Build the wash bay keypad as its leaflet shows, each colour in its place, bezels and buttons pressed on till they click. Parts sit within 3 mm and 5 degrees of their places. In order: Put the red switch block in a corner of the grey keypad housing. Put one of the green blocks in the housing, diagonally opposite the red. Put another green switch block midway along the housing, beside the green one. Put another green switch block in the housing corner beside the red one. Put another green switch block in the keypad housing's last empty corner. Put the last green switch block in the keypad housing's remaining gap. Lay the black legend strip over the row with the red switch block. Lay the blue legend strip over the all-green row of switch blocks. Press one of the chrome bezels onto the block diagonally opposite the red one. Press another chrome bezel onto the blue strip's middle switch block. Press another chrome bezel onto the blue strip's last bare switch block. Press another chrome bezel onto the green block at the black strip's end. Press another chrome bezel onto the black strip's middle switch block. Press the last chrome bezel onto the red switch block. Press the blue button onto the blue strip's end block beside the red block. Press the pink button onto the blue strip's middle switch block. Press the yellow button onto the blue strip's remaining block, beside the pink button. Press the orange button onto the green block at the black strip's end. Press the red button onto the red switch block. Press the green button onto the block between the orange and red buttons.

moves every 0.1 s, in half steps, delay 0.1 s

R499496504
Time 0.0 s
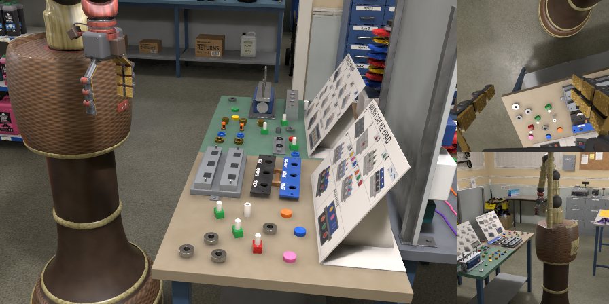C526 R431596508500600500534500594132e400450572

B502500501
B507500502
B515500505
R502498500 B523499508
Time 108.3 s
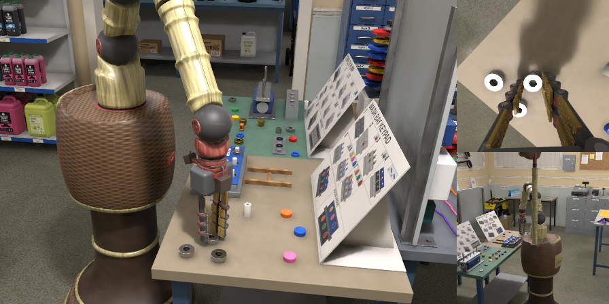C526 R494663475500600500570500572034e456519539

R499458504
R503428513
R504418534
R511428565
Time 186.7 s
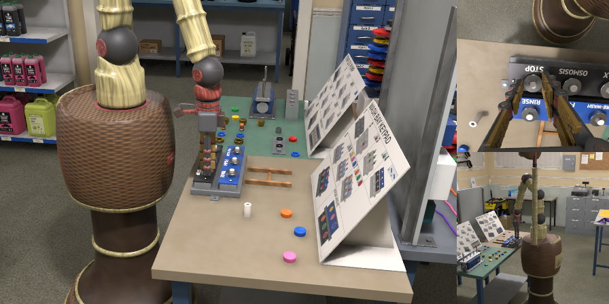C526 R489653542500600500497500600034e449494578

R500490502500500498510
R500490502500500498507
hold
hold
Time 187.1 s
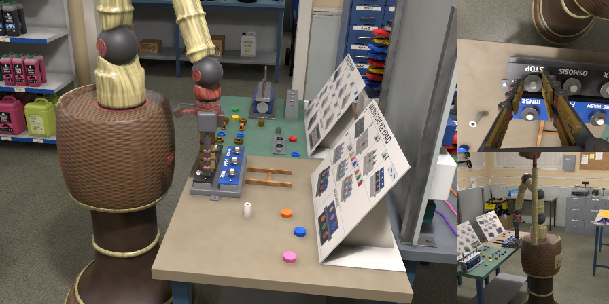C526 R489653541500600501497499600035e449494578

hold
R498500501
hold
hold
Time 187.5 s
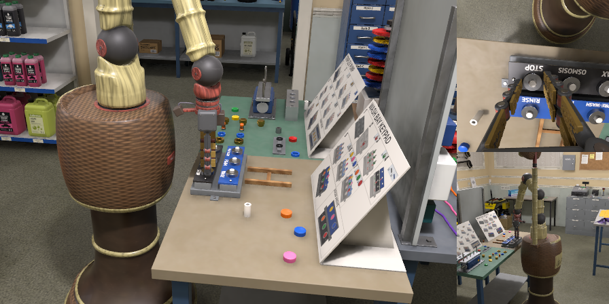C526 R489652542500600501497499600041e448494578

hold
hold
hold
R497496503
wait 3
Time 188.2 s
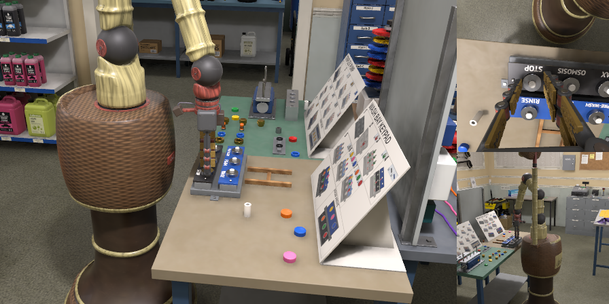C526 R489652542500600501497499600041e448494578

R498480500
R503460497
R519446482
R540448465
R564470442
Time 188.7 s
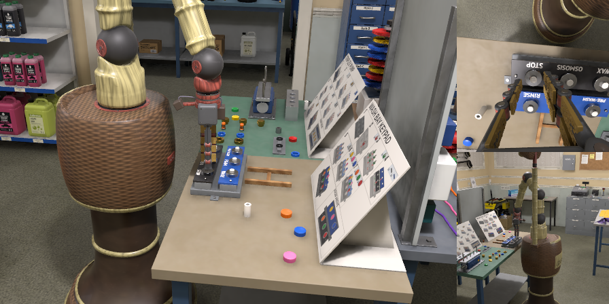C526 R490646541501600501497499600041e446491580

R578496427
R583514422
R586514420
R583510422
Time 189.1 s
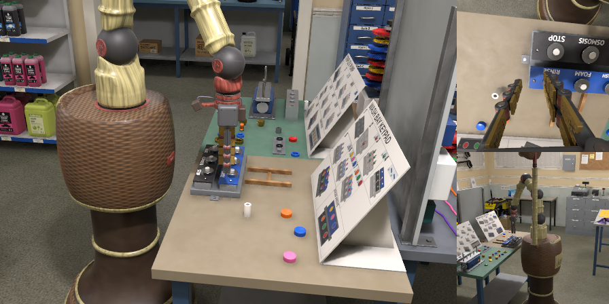C526 R505644527500600501497499600041e454496573

R583510424
R583510422
R585510422
R585510422
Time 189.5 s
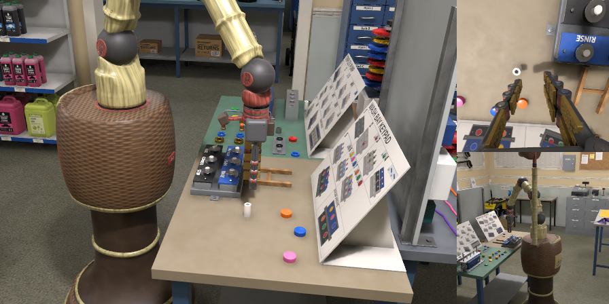C526 R522647511500600502497498600041e466506562

R583512424
R581510425
R577508431
R564506444
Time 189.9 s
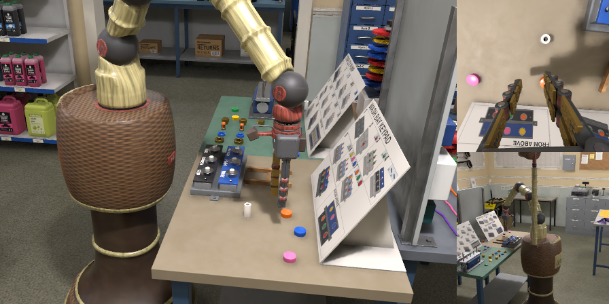C526 R539650495499600502497498600041e476519553

R545504462
R521500481
hold
hold
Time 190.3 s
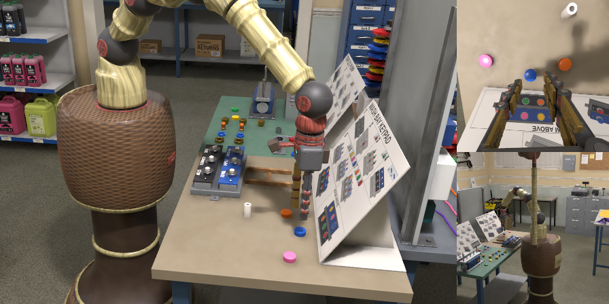C526 R549651486500600501497499600041e482528547

R497494503498500500500
hold
R500498502
R500508502
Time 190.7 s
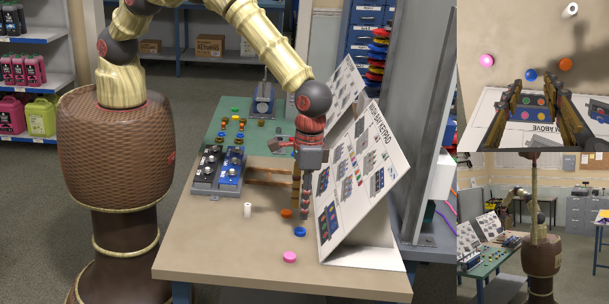C526 R549651486500600500497500600041e482528548

R500524500
R498538500
R499544498
R498542500
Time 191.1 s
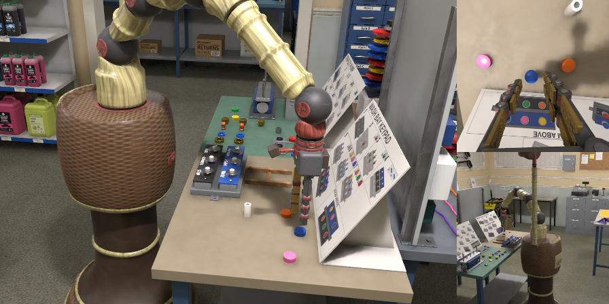C526 R549656486500600501497499600041e483531546

R498538501
R500524502498500500460
R498510501
R500500502
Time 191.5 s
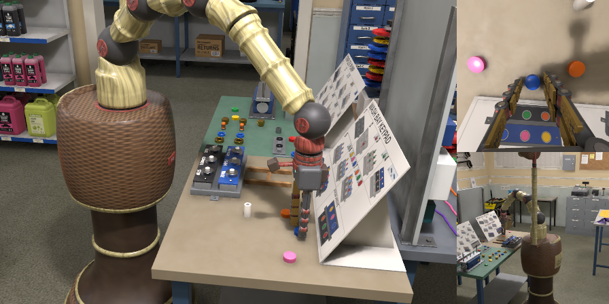C526 R549664485500600500497499600041e485536545

hold
hold
hold
hold
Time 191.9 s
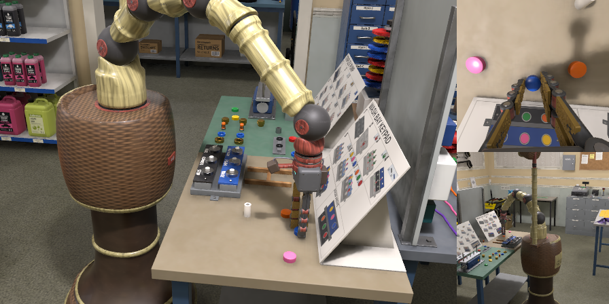C526 R549665485500600500497500600029e485536545

hold
hold
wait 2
R497494503
hold
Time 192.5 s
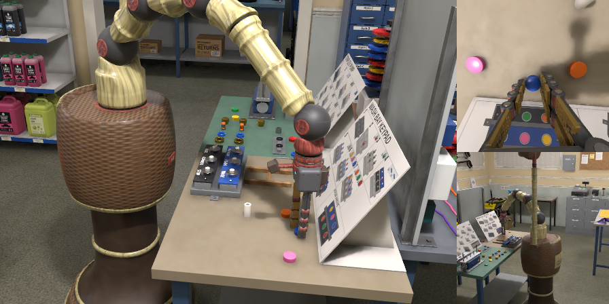C526 R549665485500600500497500600028e485536545

hold
hold
R500480502
R499460504
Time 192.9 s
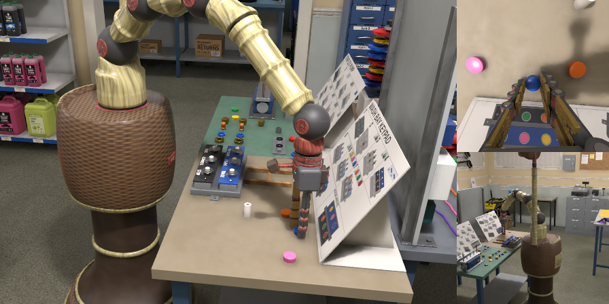C526 R549664486500600500497500600028e485536545

R493432511
R480422524
R464430547
R445454571
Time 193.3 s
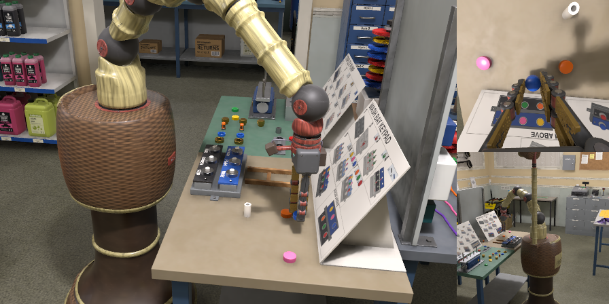C526 R547652488500600499497501600028e482528548

R433472586
R430478590
R430482590
R430484590
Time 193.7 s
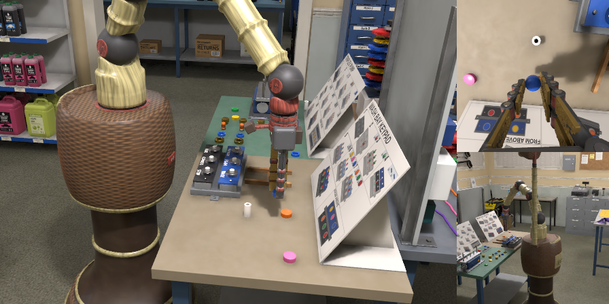C526 R534647505501600499497501600028e473513558

R431484588
R433482588
R433484588
R433484588
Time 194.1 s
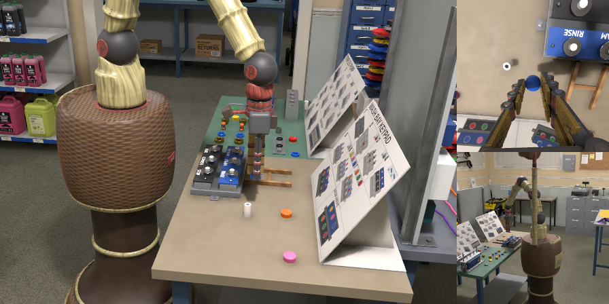C526 R521644522501600499497501600028e464502568

R433488586
R439492578
R457510555
R476524529
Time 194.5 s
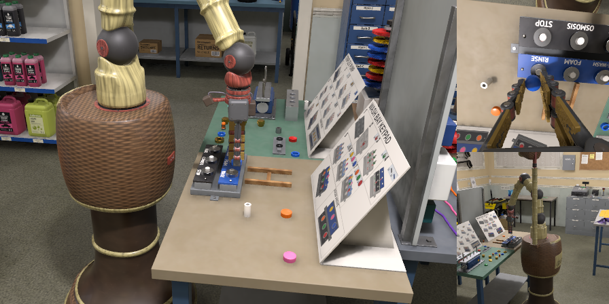C526 R508643538501600499497501600028e455494579

R492524508
hold
hold
hold
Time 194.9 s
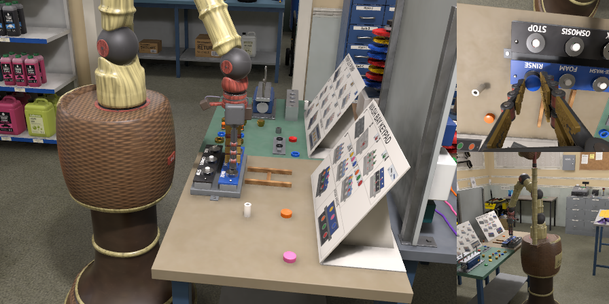C526 R507647540500600500497500600028e455495579

hold
hold
R500498502
hold
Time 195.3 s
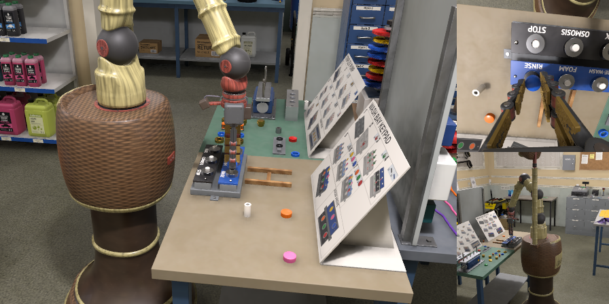C526 R506646540500600500497500600028e455495579

hold
R498498500
hold
hold
hold
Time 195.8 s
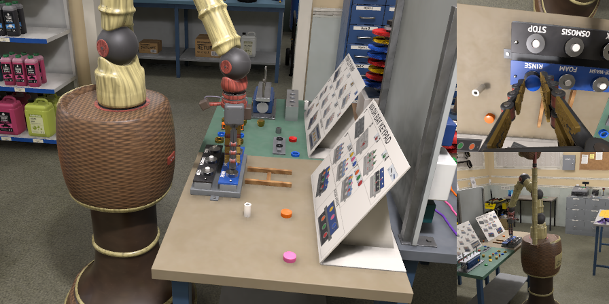C526 R507647540500600500497500600028e455495579

R500500502
R500504502
R498510501
R498512501
R498514501
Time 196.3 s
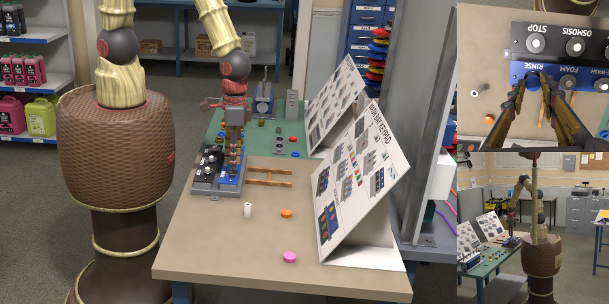C526 R507648540500600500497500600028e456496578

R498512501
R498516501
R497520503
hold
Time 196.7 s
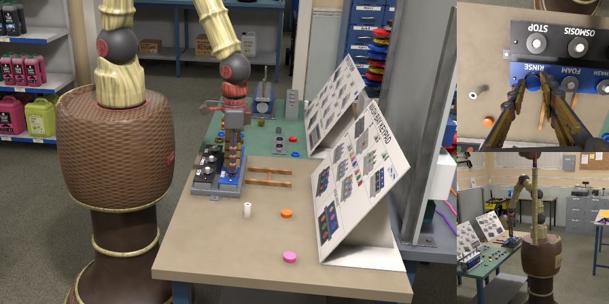C526 R507650540500600500497500600028e457497577

hold
R499502504
R499494504
R499492504
